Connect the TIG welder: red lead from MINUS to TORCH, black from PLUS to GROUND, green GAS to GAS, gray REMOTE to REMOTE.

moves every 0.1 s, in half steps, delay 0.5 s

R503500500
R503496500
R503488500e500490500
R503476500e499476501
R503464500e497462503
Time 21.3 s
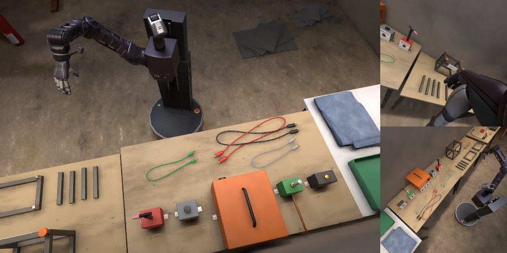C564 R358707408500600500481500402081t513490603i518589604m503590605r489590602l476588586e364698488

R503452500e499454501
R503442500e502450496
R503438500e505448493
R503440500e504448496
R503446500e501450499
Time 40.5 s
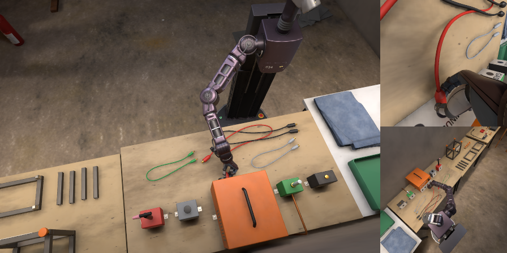C564 R538804325478566428582552522017t512525604i520554605m506554606r491536547l482535542e516745412

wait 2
R503498495t502532485i498485494m498482490r500500501l500500501
R503498489t505541475i497479491m498476486
R504496483t506542475m499476486
R500496482t505542474i494480491r500500499
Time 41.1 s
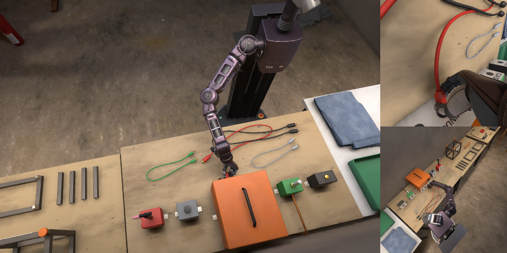C564 R538804325478566428582552522017t512525604i520554605m506554606r491536547l482535542e516745412

R498498483i490485494m500474485
R498498480t505540475i490484493l500500499
R497498476t505539476i491482492
R497496473i494477489m499472484
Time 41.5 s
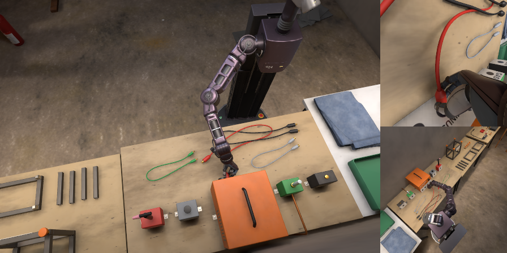C564 R539804324478566428582552522013t513526604i526551604m504554605r491536548l481535543e517745411

R497496473t506539474i495478489m500474487
R498496477
hold
hold
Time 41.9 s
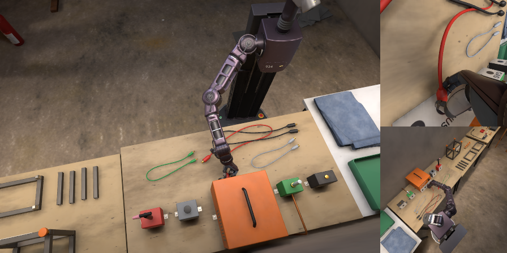C564 R538804323478566428582552523013t513529603i522553605m504556605r491536547l481535543e519745409

R501496486497502500500
R502498493
R501498499500502500500
R503500503t504530483i499480492m500479491
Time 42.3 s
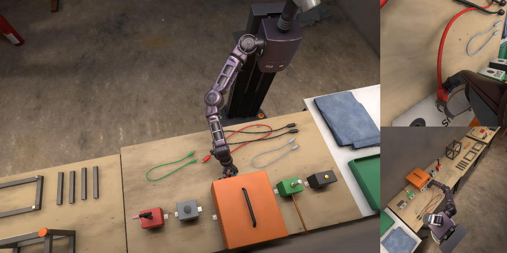C564 R538804322478566428582552524014t514530603i519555606m504558605r491536547l481535542e521745408

R503500503t501511496i500493498m501492498
Rt500499500i500501500m501501500
Rt500498500i499504500m501504501
Rt500497500i499505500m501505501
Rm501503500
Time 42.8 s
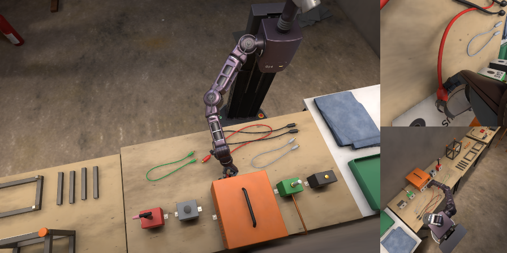C564 R538805322479567428582552524014t514530603i518555605m503557605r491536547l481535542e520745408

Rt500493500i499504500m501504500r500499501l500500501
R502494506t500493501i500502500m501500500r500498503l501498502
R504488510t499493501m501499500r500499505l500499503
R507474523i501500500r500499504l501499505
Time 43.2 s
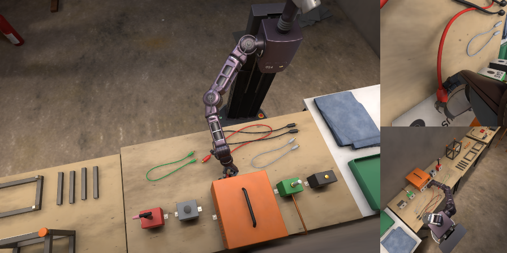C564 R538805322478566428582552524019t514527603i520557606m503559605r491536547l481535542e520745408

R511460536501502499500
R511442546504508496500m501500500r500501503e447468528
R511432552509518492500r500501503l501499502
R507448550514534485500l500500501
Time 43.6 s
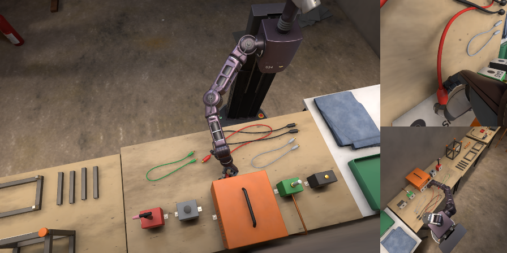C564 R538805322478567429582552524028t513521603i519562606m504563605r492535548l481534543e520745409

R503470548517548480500t500501501i500498500m500499500r500499502l500500502
R499488547517556474500l500500501
R497492545517560471500
R497494545513560470500
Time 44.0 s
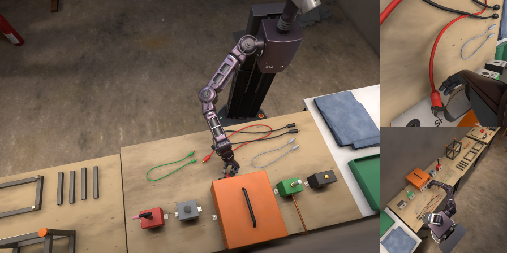C564 R540796328477568430583551522032t513518604i520562606m505561605r492534553l482533548e510740414

R496494544509560468500
R496498544503558468500
R496502541499558466500
R498506540495558467500
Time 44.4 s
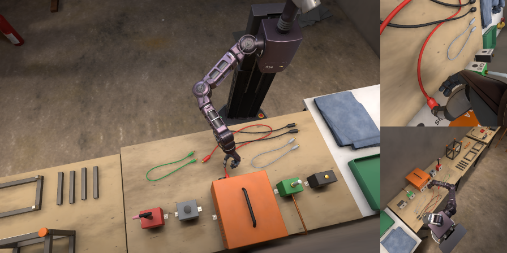C564 R540791337469576444592540503030t513518605i520561606m505561605r492534555l482533550e506738418

R498508540492558467500
R498508540489558470500
R498506537486554472500
R498506531486546478500
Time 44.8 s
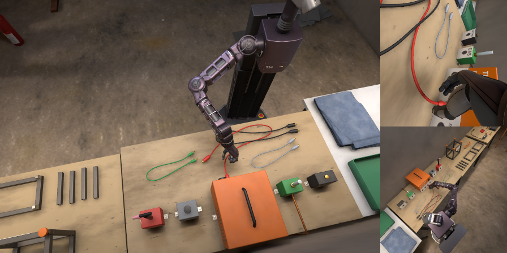C564 R539791345467586462593522469029t513519605i520560606m505561605r492534555l482533550e500738425

R500504524488536484500
R501502513494522490500
R501500504
hold
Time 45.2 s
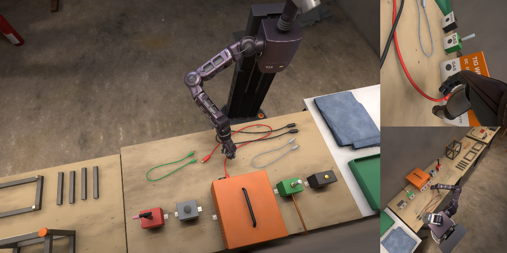C564 R538793353473591469577502437029t513519605i520560606m505561605r492534555l482533550e496739435

hold
hold
B499497502
B496488507
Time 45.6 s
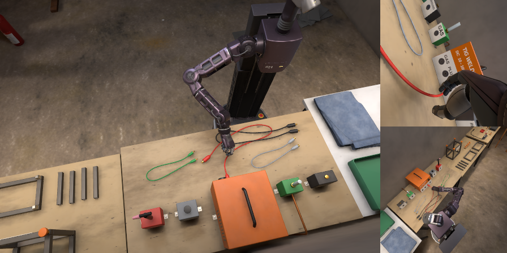C564 R537793357476592468559488420029t513519605i520560606m505561605r492534555l482533550e494742441

R501500501 B491475514
B486462521
B483453527
B482447531
B481445532
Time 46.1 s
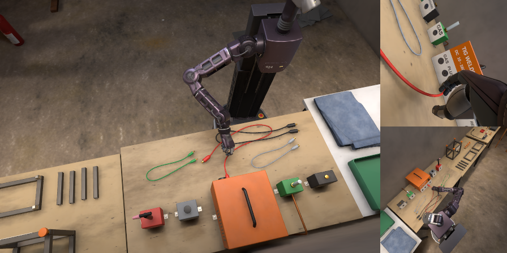C564 R537793357476592468559488420029t513519605i520560606m505561605r492534555l482533550e494742441

B481446531
B483451528
B486460523
B491473516
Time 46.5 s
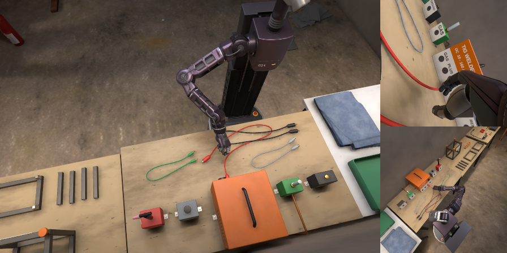C564 R531794358478592467563488423029t513519605i520560606m505561605r492534555l482533550e482742440

B495487508
hold
hold
hold
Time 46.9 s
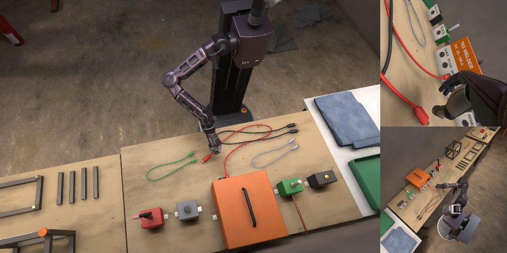C564 R518794359481592465570487430029t513519605i520560606m505561605r492534555l482533550e461742435

hold
hold
hold
hold
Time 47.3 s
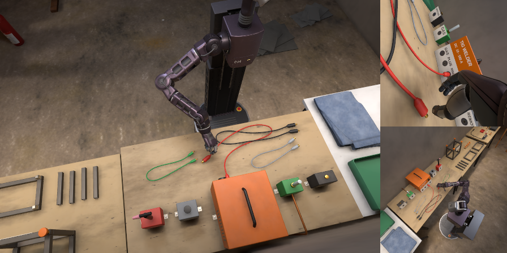C564 R516794359482592465572488431029t513519605i520560606m505561605r492534555l482533550e459742434

hold
hold
hold
R500512497496504504500
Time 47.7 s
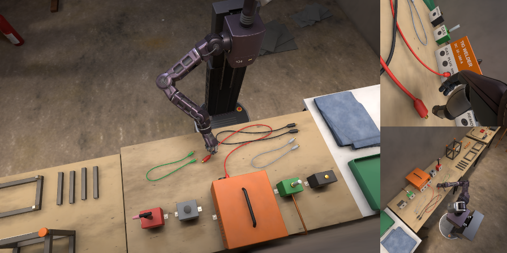C564 R516794359482592465571488431029t513519605i520560606m505561605r492534555l482533550e459742434

R500526494490508509500
R501544489483512517500
R501554486480514520500
R498564483482514522500
R494570484483512517500
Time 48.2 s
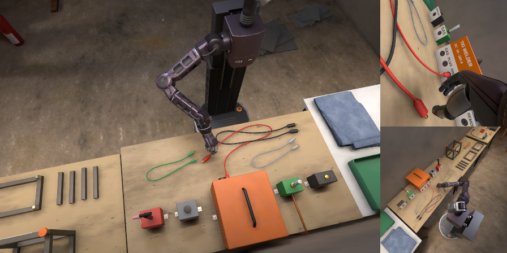C564 R516794359482592465571488431029t513519605i520560606m505561605r492534555l482533550e459742434

R491562487489508512500
R491548490t500507500i500494500m500495500
R495528494
R499514499i500494500m500495500
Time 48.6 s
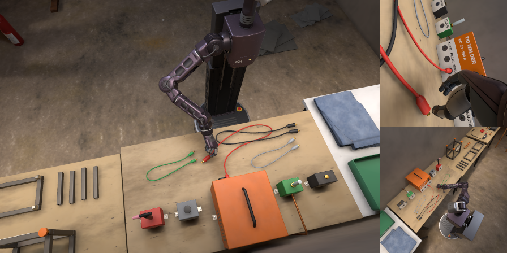C564 R515800357472586459568488428029t513519605i520560606m505561605r492534555l482533550e463750435

Rt500502500i500496500m500495500
Rt500503499i500498499m500499500
Rt501511497i499494498m500496498r500500499l500500499
Rt502520494i499491497m500493497r500500498l500500498
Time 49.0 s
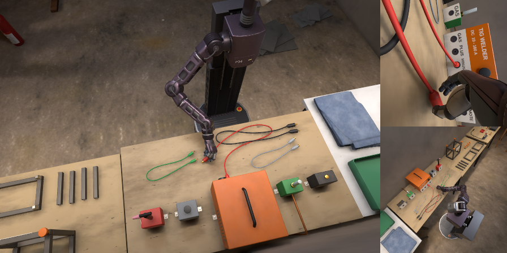C564 R513812354462580454565488425024t513521605i520558606m505558605r492534555l482533550e469760436

Rt503525490i498488496m499490495r500500497l501500498
R503500500t503524491l501501498
R503498500i498487496m499490496r500500498l501501498
R503482500r500500498
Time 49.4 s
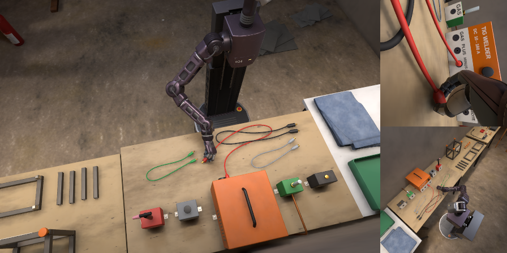C564 R513813354462580454565488425019t512523605i520555606m505555606r492534555l482533550e469760436

R500462500501500501500t504523491r500500498l500500498
R492432500504496507500
R483412502506490516500r500500498l500500498
R466404501511480530500
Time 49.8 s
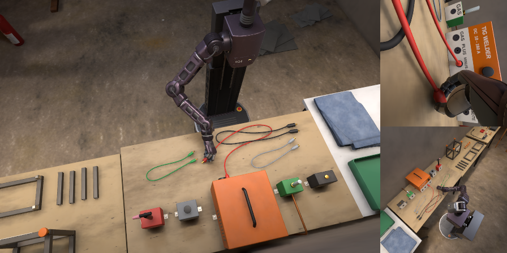C564 R513814354462580454565488425016t512526604i519555605m505555605r492534553l482533548e469760436

R453406502513472542500
R442410501511470552500i498486495r500501498l500501499
R440414502506472551500
R449424503500476545500
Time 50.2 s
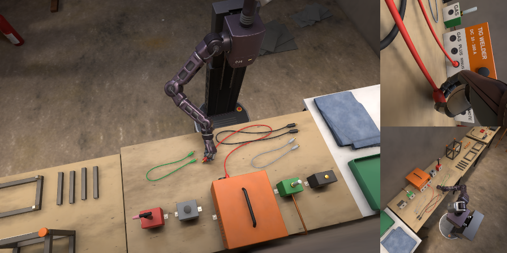C564 R512806353461580455566490426016t512526604i520555606m504554605r492534550l482534545e465753435

R459440502497480535500t501522492i499485495r500501499l500501499
R476464503497488521500
R490484501
hold
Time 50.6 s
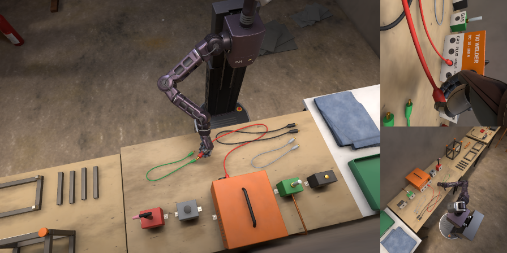C564 R503788353448571452577515438016t513526604i519556606m504554605r492534548l482534544e458739432

hold
hold
hold
Rt500522492r499501500
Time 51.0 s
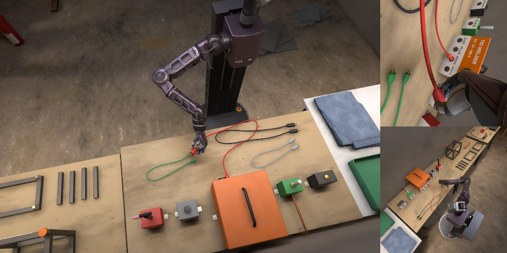C564 R495778354441559445579530446016t514526604i520556606m504554605r492535547l482535543e455733434

B501495502
B502487504
B503476508
B504467511
B506458514
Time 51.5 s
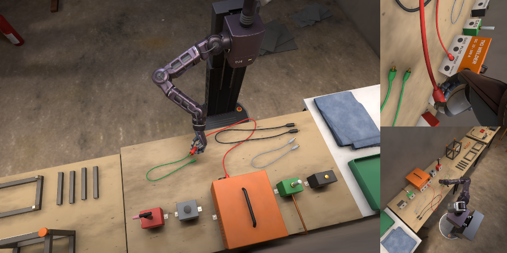C564 R495778353440559445579530446016t513526605i521556606m504554605r492535547l482535543e455733434

B508452516
B509446518
B509442520
B509440521
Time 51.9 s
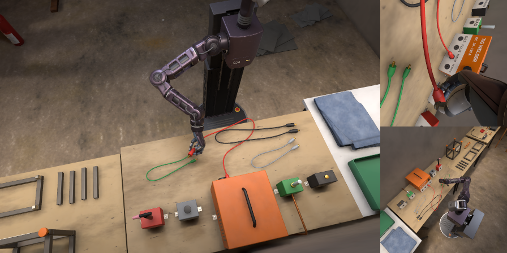C564 R491778350441558444580530448016t513526605i521556606m504554605r491536547l482535543e449733429

B509439521
B509441520
B509443519
B508448518
